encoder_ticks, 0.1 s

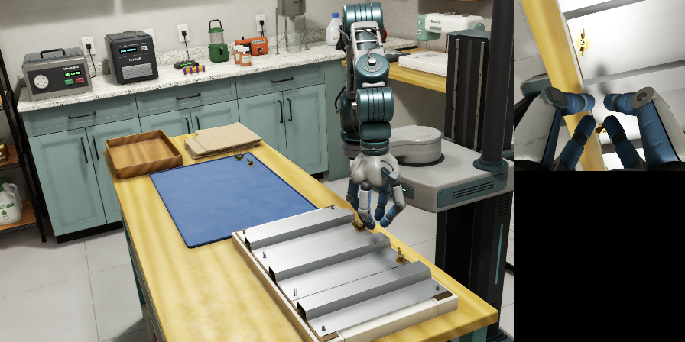R joints 14 -77 15 109 0 55 120, 385 284 102, 1 1 -100, 55 -84 0, 23, tips 0 -21 157, 21 0 157, 0 21 158, -20 0 157. Torso joints 581. Base. Camera 953 1156 650, -30 -88 -37, -93 36 -9
2204,1173,2221,3292,2050,2673,3410,23,0,-21,157,21,0,157,0,21,158,-20,0,157,581,0,0,2048

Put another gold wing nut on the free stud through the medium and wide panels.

2278,1152,2161,3374,2048,2659,3259,23,0,-20,157,21,0,157,0,21,158,-21,0,157,581,0,0,2048
